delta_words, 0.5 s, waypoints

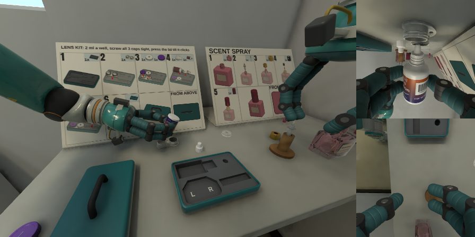R 228 86 181, 0 100 -1, -30 1 95, 32, tips 0 -25 145, 12 24 147, -12 24 147. L -28 151 274, 96 27 11, -11 0 99, 26, tips 0 22 145, 12 -21 146, -12 -21 146. Base. Head -14 26. Camera 216, 0 44 90, 100 0 0

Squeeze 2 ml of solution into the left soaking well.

R open 1t500499500i500500500m500500500 L right 0 close 15t500488496i500509498m500509498 E500499
